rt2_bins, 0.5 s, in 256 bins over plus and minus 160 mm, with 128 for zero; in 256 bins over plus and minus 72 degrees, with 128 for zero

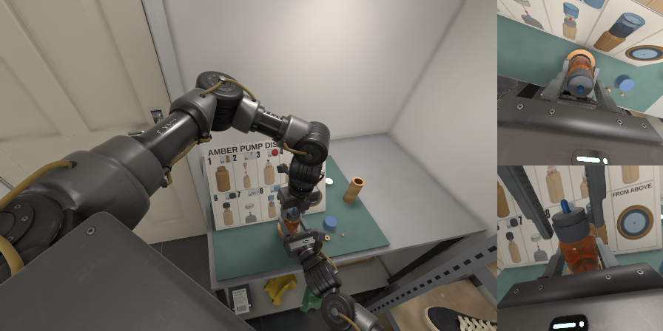R 517 135 80, 65 75 -13, 76 -65 -1, 55. L 511 129 133, 0 0 -100, 77 -64 0, 56. Base. Head 33 46. Camera 118 44 740, 58 38 -72, 55 -84 0

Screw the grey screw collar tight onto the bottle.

0 128 128 128 128 128 128 141 128 128 128 128 128 164 125 128 128 128 128 128
